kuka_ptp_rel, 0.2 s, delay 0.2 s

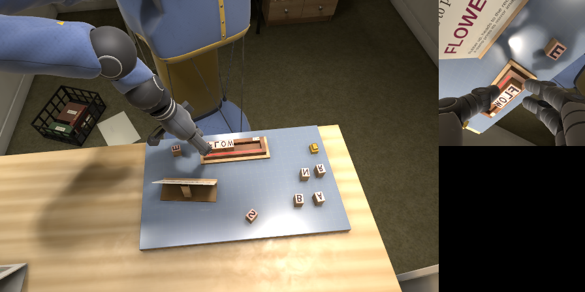R joints 124 61 -124 138 -56 10 -23, 534 -215 916, 5 35 -94, -98 -16 -11, 36, tips 0 -30 177, 15 28 178, -15 28 178. Torso joints 593. Camera 944 -335 1572, -48 21 -85, 46 89 -4

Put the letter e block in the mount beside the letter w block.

PTP_REL {A1 0.63, A2 -3.36, A3 -1.54, A4 0.50, A5 -4.34, A6 1.82, A7 -13.55}
GRIP(36.3)
